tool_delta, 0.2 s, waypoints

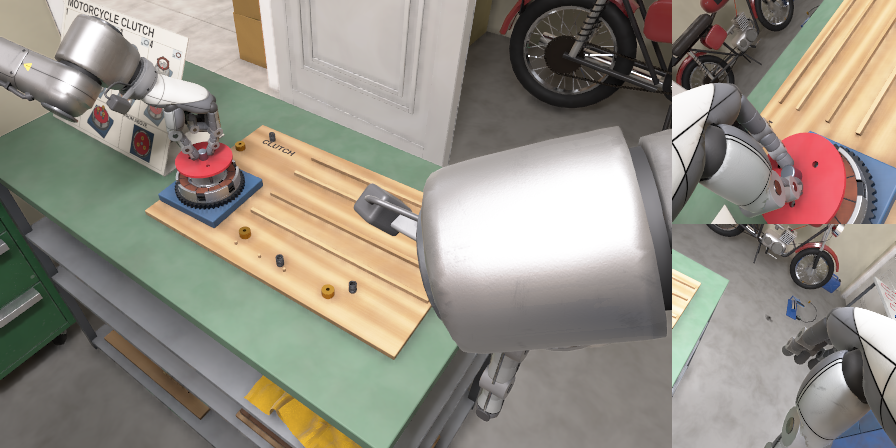R 144 355 220, 0 100 0, 76 0 65, 104, tips 9 -10 133, 25 112 135, 7 113 135, -11 113 131. L -242 549 733, 0 100 0, -90 1 -44, 2, tips 16 -38 134, 17 -64 135, 7 -49 68, -11 -47 60. Camera 659, -1 71 71, 100 2 0

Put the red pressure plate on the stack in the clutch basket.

R500500500 L500500504500500500498t503480493i503518493m500501501r500500500
